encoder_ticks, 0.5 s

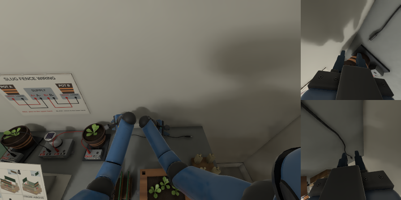R joints -14 24 66 -41 -97 -55, 577 -240 899, 5 -66 -75, 91 -28 31, 26. L joints -25 28 74 -38 -85 -58, 657 96 969, 48 45 -75, -84 -1 -54, 37. Torso joints 752. Base. Camera 111 -18 1682, 70 -16 -69, -22 -98 0
1886,2324,2802,1579,946,1423,26,1763,2362,2887,1617,1081,1385,37,752,0,0,2048

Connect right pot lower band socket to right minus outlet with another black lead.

1975,2339,2704,1450,925,1273,26,1710,2395,2715,1537,1119,1123,37,752,0,0,2048
